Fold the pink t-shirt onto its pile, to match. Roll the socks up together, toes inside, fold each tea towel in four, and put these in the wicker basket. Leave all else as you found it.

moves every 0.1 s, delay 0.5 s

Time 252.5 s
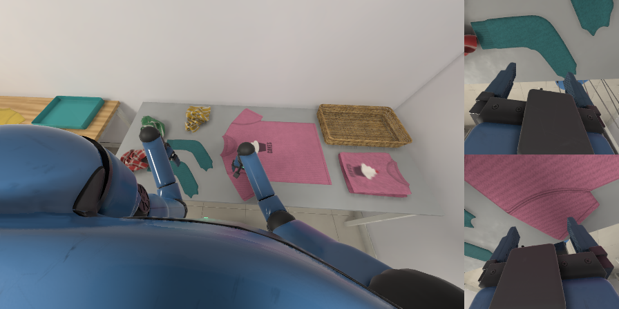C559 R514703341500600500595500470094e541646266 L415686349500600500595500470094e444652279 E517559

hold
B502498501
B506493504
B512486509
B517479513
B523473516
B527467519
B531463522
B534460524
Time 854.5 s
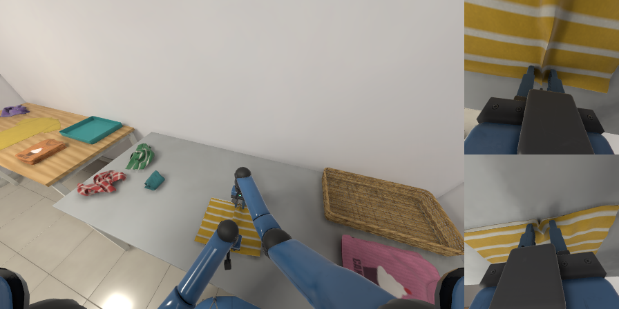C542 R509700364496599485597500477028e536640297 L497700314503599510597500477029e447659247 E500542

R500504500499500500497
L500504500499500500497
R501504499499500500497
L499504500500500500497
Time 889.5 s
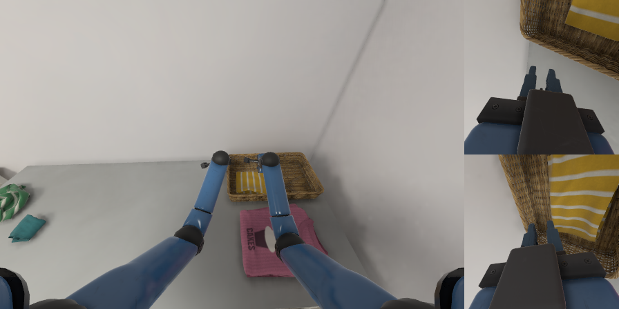C542 R537660405497577564504564423022e549643294 L485660408497577564504564423022e465638298 E500542

B497555502
B497557501
B496559501
B496560502
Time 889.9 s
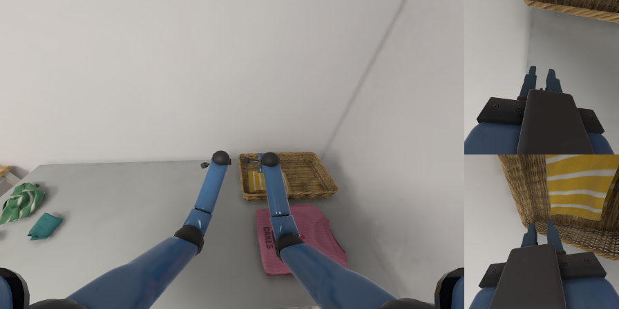C542 R537660406497577564504564423022e546643294 L485660408497577564504564423022e462638298 E500542

B496562502
B496564502
B496565502
B496566502
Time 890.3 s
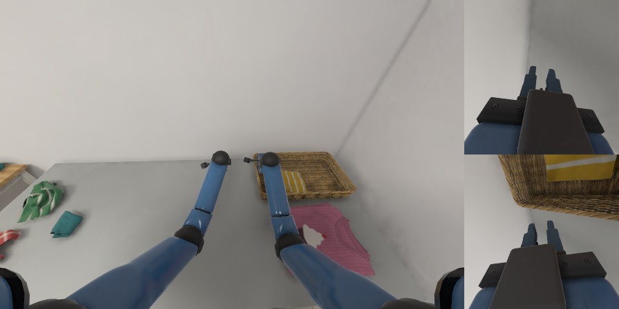C542 R537660405497577564504564423022e547643294 L485660408497577564504564423022e463638298 E500542

B496567502
B496568502
B496569502
B496569502
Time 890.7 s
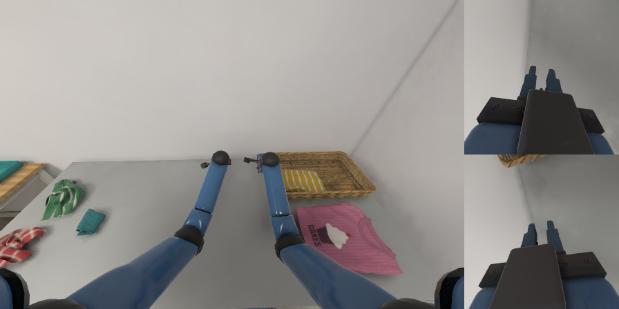C542 R537660406497577564504564423022e547643294 L485660408497577564504564423022e463638298 E500542

B496569502
B496569502
B496569502
B496568502
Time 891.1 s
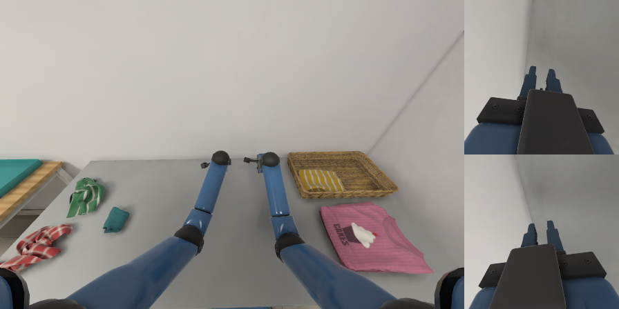C542 R537660406497577564504564423022e551643294 L485660408497577564504564423022e467638299 E500542

B495568502
B495567502
B496567502
B496565502
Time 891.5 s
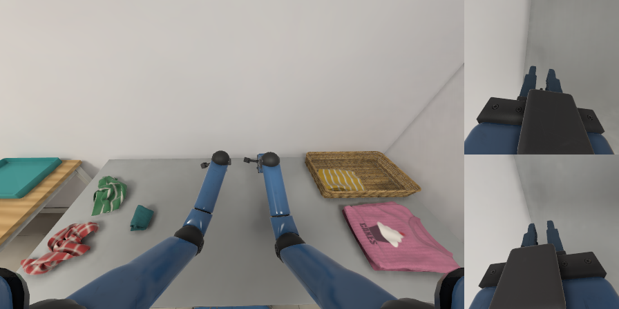C542 R537660406497577564504564423022e551643294 L486660408497577564504564423022e467638298 E500542

B496564502
B496563502
B497561501
B497559501
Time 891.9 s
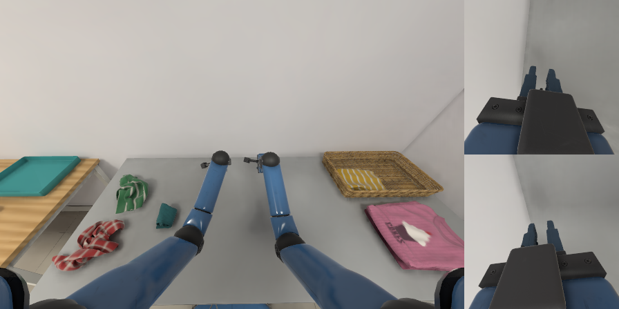C542 R537659406497577564504564423022e547643294 L486660408497577564504564423022e463638299 E500542

B496558502
B496556502
B497553501
B497551501
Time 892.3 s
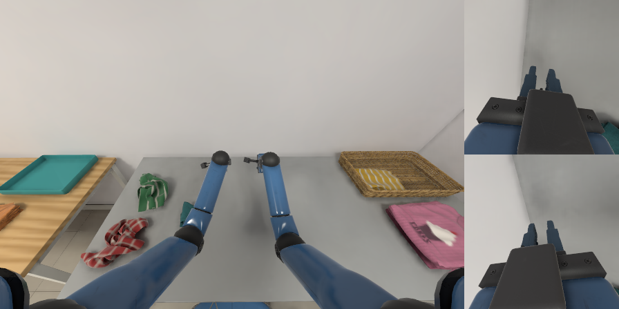C542 R537659406497577564504564423022e550643294 L486660408497577564504564423022e466638298 E500542

B497548502
B497545502
B498543501
B498540501
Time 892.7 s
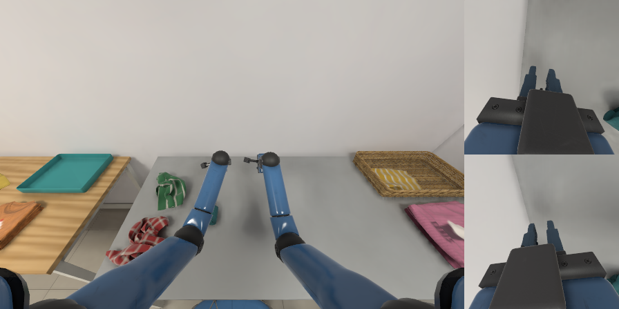C542 R537659406497577564504564423022e547643294 L486660408497577564504564423022e463638298 E500542

B498537501
B497534501
B498531501
B498527501
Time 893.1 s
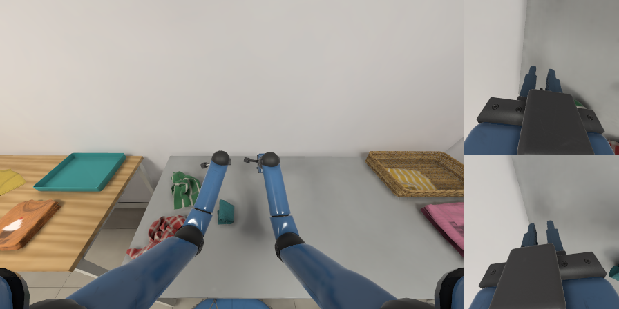C542 R537659406497577564504564423022e549643294 L486660408497577564504564423022e465638298 E500542

B499523500
B499520500
B499517501
B499514501
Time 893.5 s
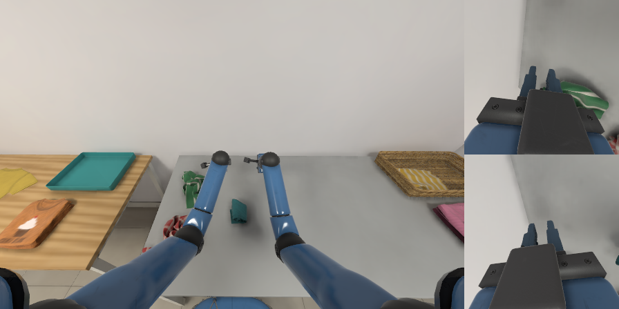C542 R537660406497577564504564423022e547643294 L486660408497577564504564423022e463638298 E500542

B499510500
B500507500
hold
hold
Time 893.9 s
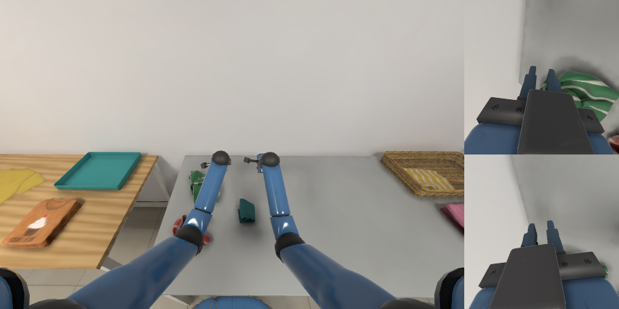C542 R537660405497577564504564423022e547643294 L486660408497577564504564423022e463638298 E500542

hold
hold
hold
hold
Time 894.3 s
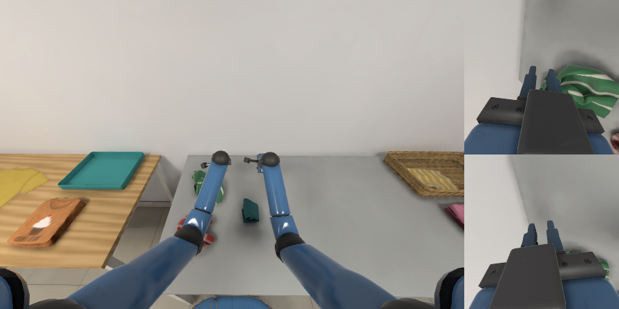C542 R537659406497577564504564423022e547643294 L486660408497577564504564423022e463638298 E500542

L497500498500498499528
L495500496499496498500
L492501494498494496500
L489501492498492494500
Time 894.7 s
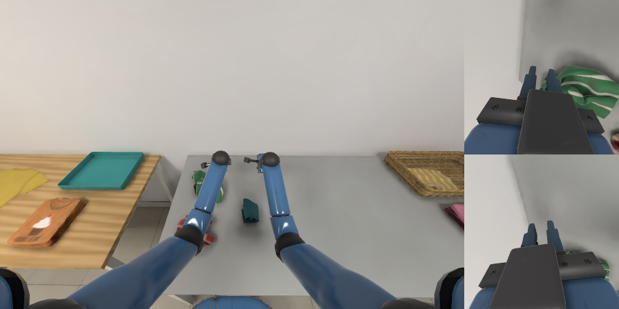C542 R537660406497577564504564423022e547643294 L485660408497577564504564423022e463638298 E500542

L485502489497489493500
L483502488497488493500
L482502488497487492500
L482502487497487492500
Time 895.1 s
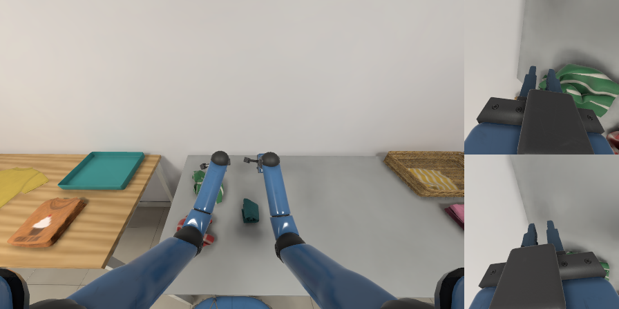C542 R537660406497577564504564423022e547643294 L483660407496578562511562423033e462639298 E500542

L482502487496487492500
L482502487496487492500
L482502487497487492500
L483502487497487492500
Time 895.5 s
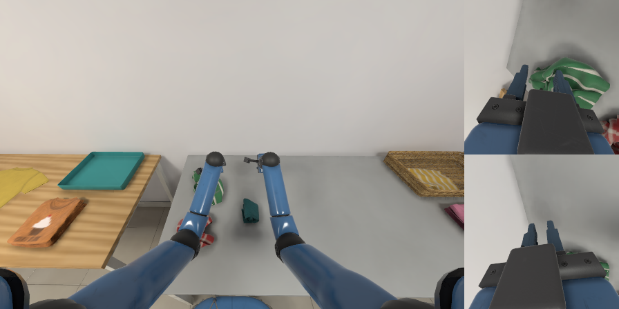C542 R537660406497577564504564423022e547643294 L476661402495581558531557424050e459641295 E500542

L483501488496487492500
L483501488496487492500
L482502487497487492500
L483502487497487492500
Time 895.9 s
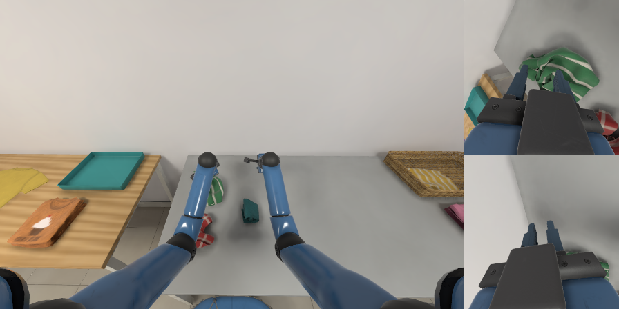C542 R537660406497577564504564423022e547643294 L468662396494585553552548429050e456643293 E500542

L483502487496487492500
L483502487496487492500
L482502487497487492500
L483502488497488492500
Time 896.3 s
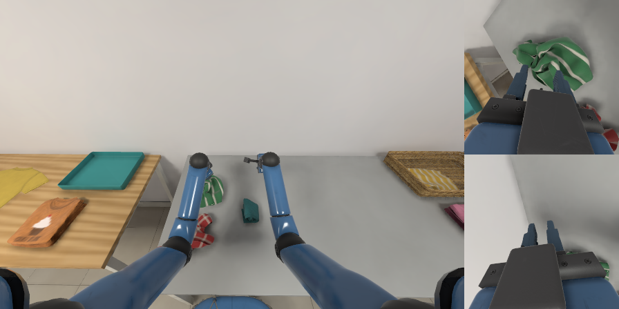C542 R537660406497577564504564423022e547643294 L461663390495588547571537440050e452645291 E500542

L485501490497489493500
L488501491497491494500
L491501493498493496500
L494501495499495497500
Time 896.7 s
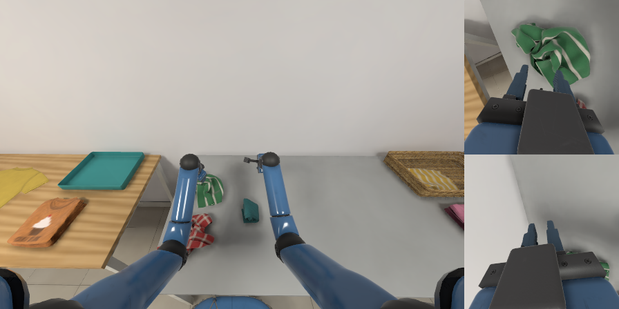C542 R537660406497577564504564423022e547643294 L453664385497591542585524454050e448646289 E500542

hold
hold
L500499500
hold
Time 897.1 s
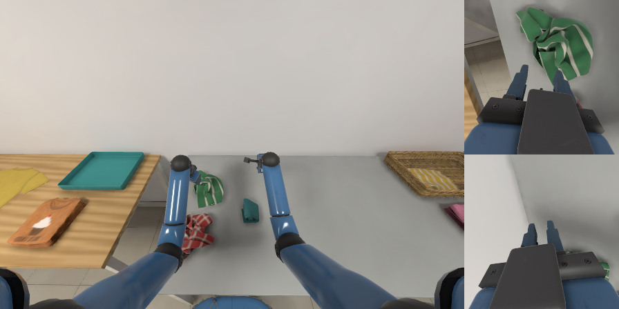C542 R537660406497577564504564423022e547643294 L447664381500592538593514466050e446647288 E500542

L500500500499500500511
L502502499499498500500
L506504499499496499500
L510507498498494498500
L513509498497492498500
L516513498496490497500
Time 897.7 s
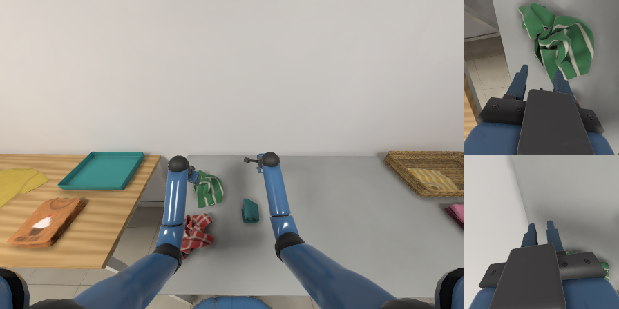C542 R537660406497577564504564423022e547643294 L447664381500593537594513467050e445647288 E500542

L517516498495489496500
L516519497495488496500
L514520497495488496500
L512520497495488496500
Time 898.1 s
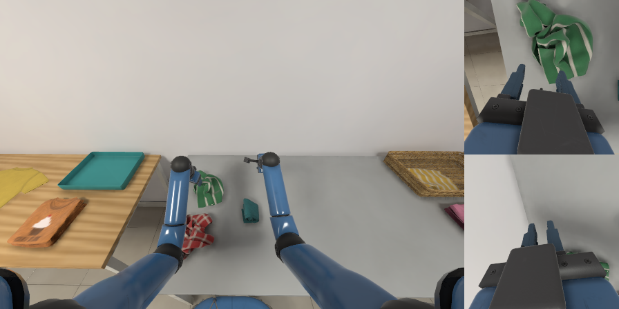C542 R537660406497577564504564423022e547643294 L450667380500594535596510474061e447647288 E500542

L510520498495488496500
L507522499496490497500
L505523499497493498500
L504524499499496499500
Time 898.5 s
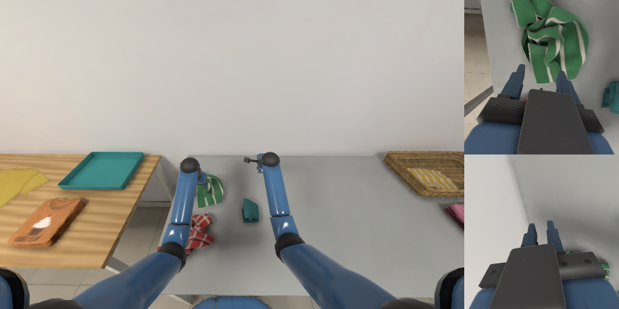C542 R537660406497577564504564423022e547643294 L457674379499596528599504491061e450647288 E500542

L502524500
L501522501
L501519501
L501514500
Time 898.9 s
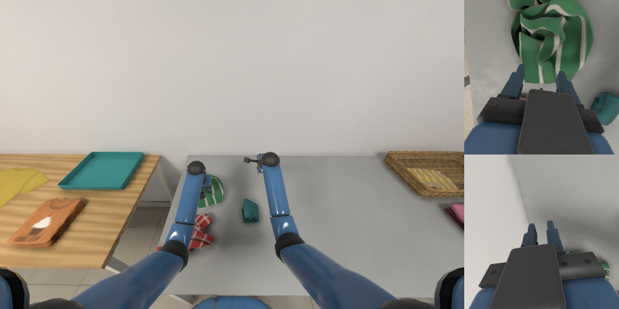C542 R537660406497577564504564423022e547643294 L461684378500598521600499507061e451646289 E500542

L500509500
L500504500
hold
hold
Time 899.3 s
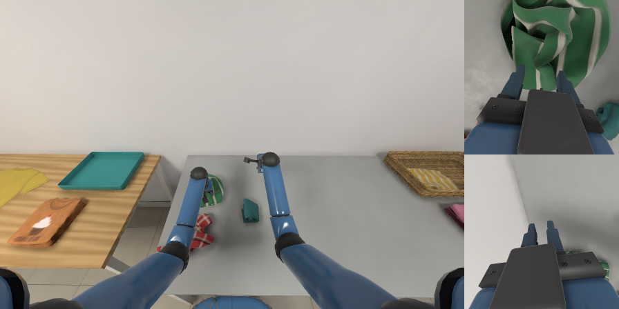C542 R537660406497577564504564423022e547643294 L462694379500598521600498509061e451647288 E500542

hold
L500500500500500500460
L500500500500500500460
L500499500500500500460
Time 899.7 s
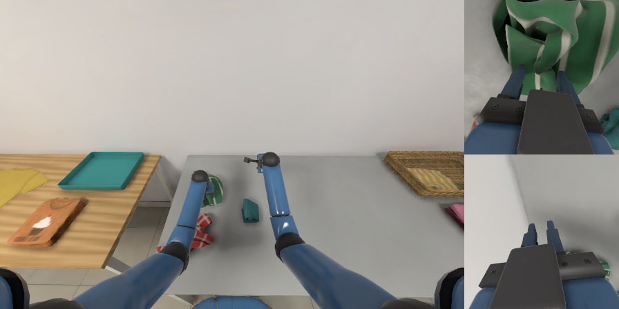C542 R537660406497577564504564423022e547643294 L462698379500598521600498509061e451647288 E500542

L500499500500500500460
L500499500500500500461
hold
hold
hold
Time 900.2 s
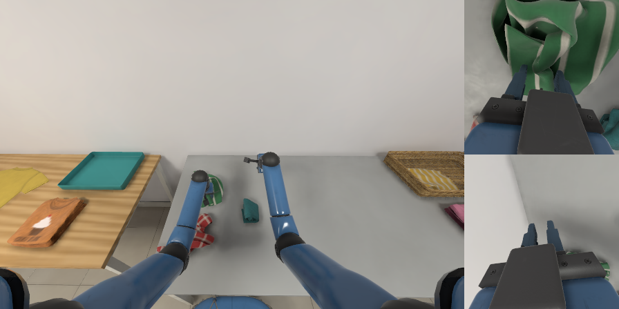C542 R537660406497577564504564423022e547643294 L462698379500598521600498509032e451647288 E500542

L500500499
hold
hold
hold
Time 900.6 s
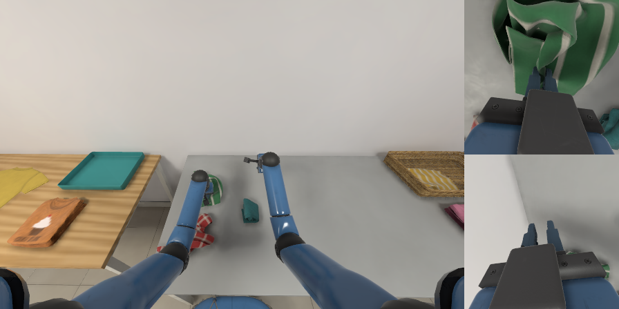C542 R537660406497577564504564423022e547643294 L462698379500598521600498509002e451647288 E500542

R501496498501499499500 L500494500501500500500
R502490495502498499500 L500487500502500500500
R504483491503496498500 L500478501504501500500
R505477489504494497500 L500469501506502500500
R506473486505492496500 L500461501508502500500
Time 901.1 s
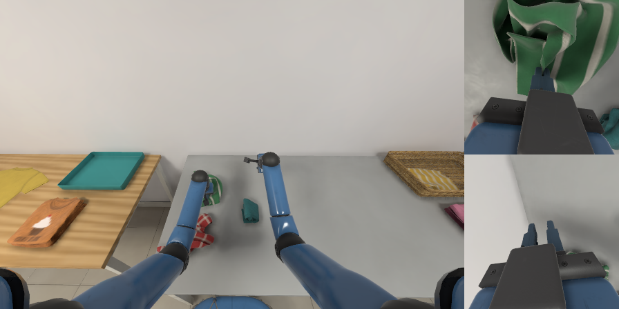C542 R537659405497577564504564423022e547643294 L462697379500598521600498509002e451647288 E500542

R507470485505492496500 L500457501509501500500
R506468484506492496500 L500455501509501501500
R506469484506491495500 L500454501509502501500
R506470485506490495500 L500454502509503500500
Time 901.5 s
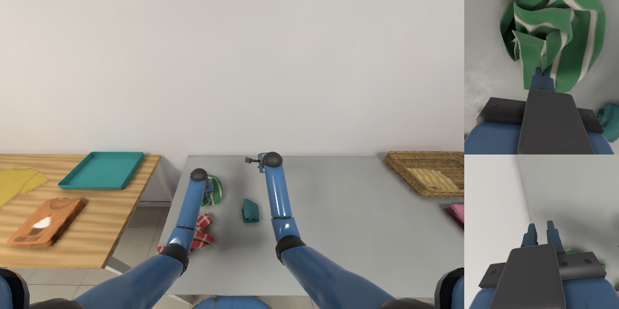C542 R539651401495574567512567427022e548645292 L462686379500596528600497507002e451648286 E500542

R505470486507490496500 L501454502510503500500
R504472486507490497500 L501454502510503500500
R503473486507489498500 L501454501510503500500
R503474486507488498500 L501454502510504500500
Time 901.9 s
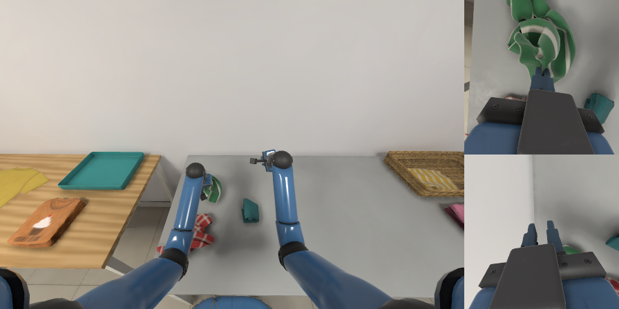C542 R542638394491568573526572436022e550647289 L462666380501591541600497504002e451649285 E500542

R504474486508489497500 L502454502511504500500
R503474486508489497500 L502454502511503500500
R502474485508488498500 L503453501511504501500
R501472485508487498500 L503452501511504500500
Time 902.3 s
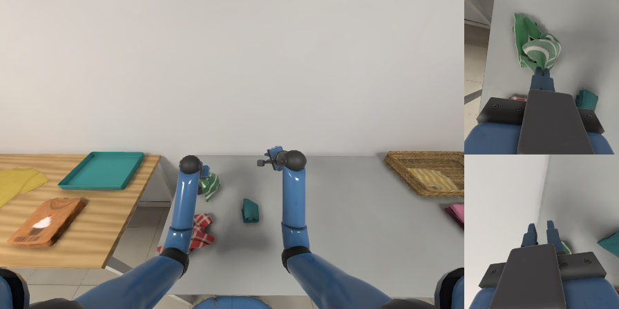C542 R543627389483561577537577448022e553648287 L462649380503585553600497500002e451648287 E500542

R500472485509487497500 L503453501511504500500
R499473486510488496500 L503456501510506500500
R497475486511489496500 L504459500509507500500
R496475486511489496500 L504462498509507500500
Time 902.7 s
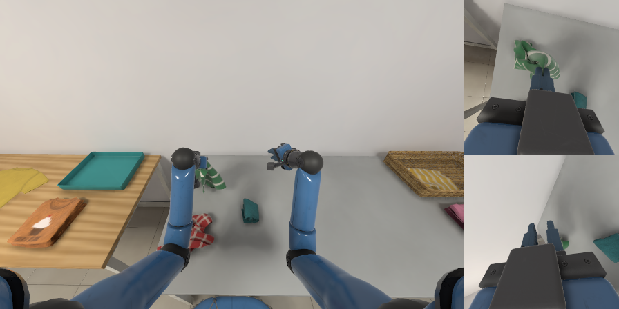C542 R545614382470551580550581467022e557648287 L463625381507573568600498493002e452645291 E500542

R495476486511489496500 L505464497509508500500
R495476486511489497500 L506464496508508500500
R494475487511489497500 L506464495508507500500
R493476487511489496500 L507465495508507500500
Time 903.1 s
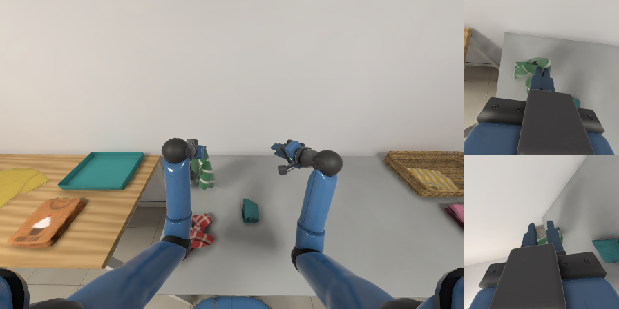C542 R544603376459542581558581487022e560647287 L465608381512564576599499485002e452641298 E500542

R494477487511489496500 L507466495508508500500
R493477486512489496500 L507466494508508500500
R492477486512489496500 L507466493509508500500
R492478486511489496500 L507466493509508500500
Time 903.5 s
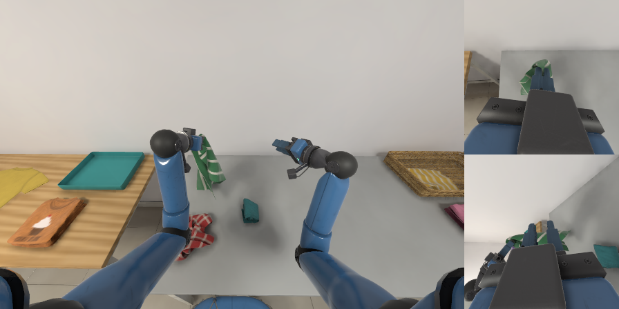C542 R542593370448531579562577511022e564646289 L467593379521554582597502474002e452636304 E500542

R492478486512489497500 L508467493508509500500
R492477486513490498500 L508467492508510501500
R492478486514492498500 L508467491509511502500
R490478486514492498500 L509468490509512503500
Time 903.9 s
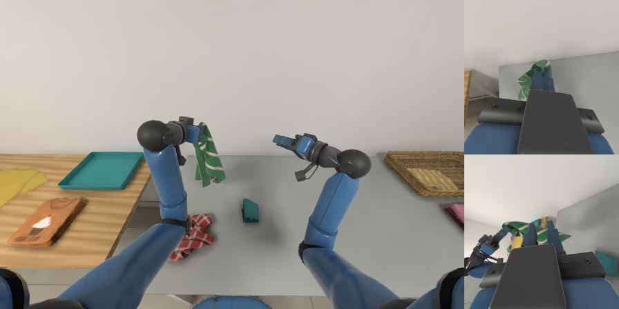C542 R539583364437522574564569534022e567644291 L470578377531543585593506463002e451630310 E500542

R489478486514492498500 L509468489508513503500
R488478486514492498500 L509469489508513503500
R487479485514492498500 L510469488509512503500
R487480485514492498500 L510469487509512503500
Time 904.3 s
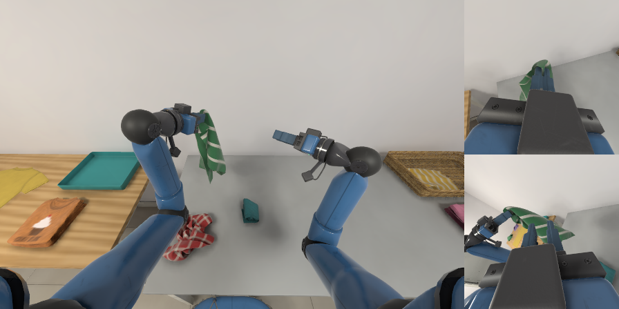C542 R535573358427511568560558555022e569642293 L474563373542533584586513451002e448623316 E500542

R487480486514493499500 L510471486508512503500
R487482487513493499500 L509474487507511502500
R489485489511494499500 L508478489507509502500
R492490492508496499500 L506484492505507502500
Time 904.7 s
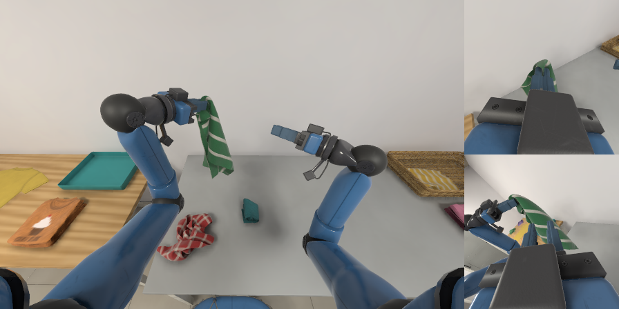C542 R529563351419499558553540575022e570640295 L479548368558524578574526437002e445615322 E500542

R495493494505497499500 L504490494503505501500
R498496497 L502495497
hold
hold
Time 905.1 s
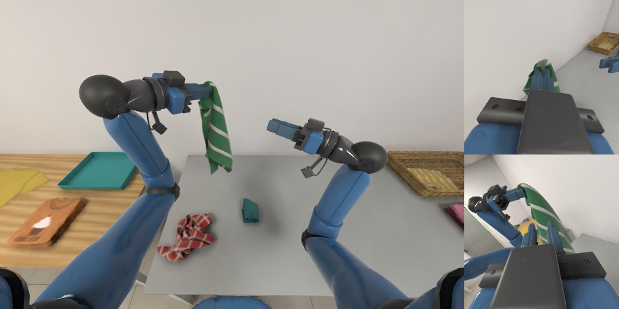C542 R524556346414491549546524585022e569639298 L482537363568519571562535430002e442607326 E500542

hold
hold
hold
hold
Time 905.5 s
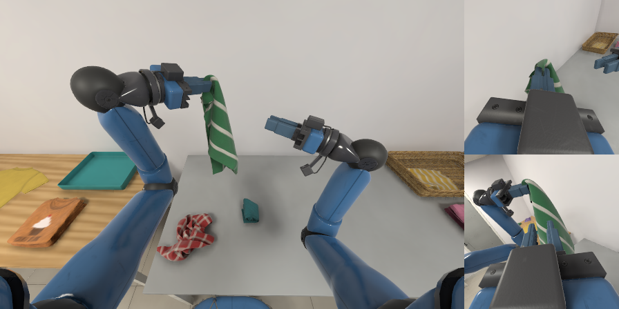C542 R523554345413490548545521587022e569638299 L483536362570518569560537429002e441605327 E500542

hold
hold
hold
hold
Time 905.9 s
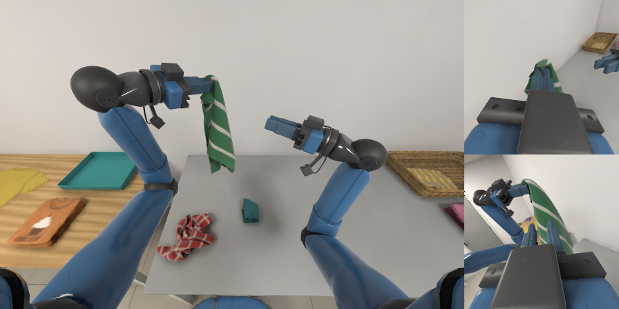C542 R523554345413490548545521587022e569638299 L483536362570518569560537429002e442605327 E500542

hold
hold
B500499500
B499495500
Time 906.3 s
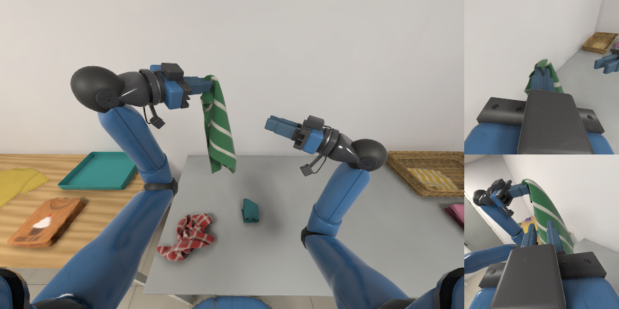C542 R523554345413490548545521587022e569638299 L483536362570518569560537429002e442605327 E500542

B498491500
B497486500
B497481500
B496476500
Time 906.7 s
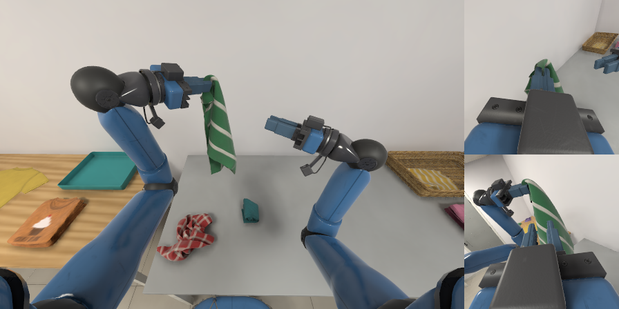C542 R523554345413490548545521587022e569638299 L483536362570518569560537429002e442605327 E500542

B495473500
B494469500
B494465501
B493462501
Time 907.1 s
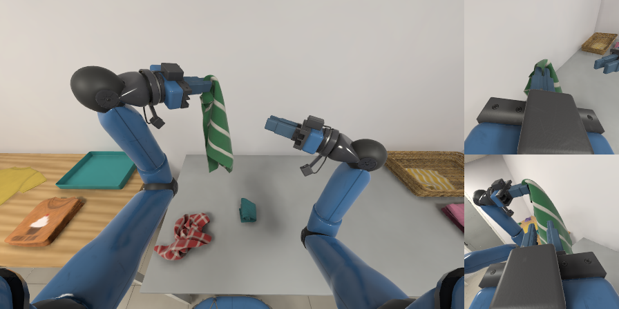C542 R523554345413490548545521587022e570638299 L483536362570518569560537429002e442605327 E500542

B492458500
B492454500
B492452500
B491450500
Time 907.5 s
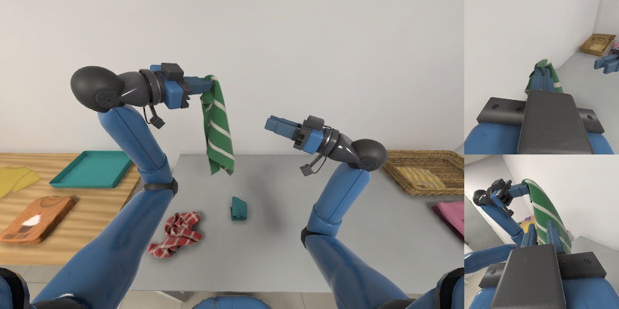C542 R523554345413490548545521587022e569638299 L483536362570518569560537429002e442605327 E500542

B490447500
B490445501
B490444501
B490443500
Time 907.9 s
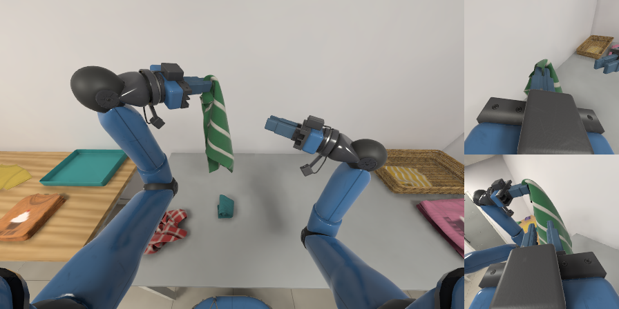C542 R523554345413490548545521587022e566638299 L483536362570518569560537429002e439605327 E500542

B489442500
B489441500
B490441501
B490441501
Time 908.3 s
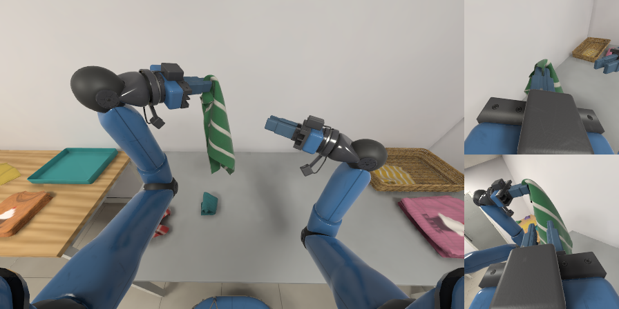C542 R523554345413490548545521587022e569638299 L483536362570518569560537429002e442605327 E500542

B489442500
B489443500
B490445500
B491446501
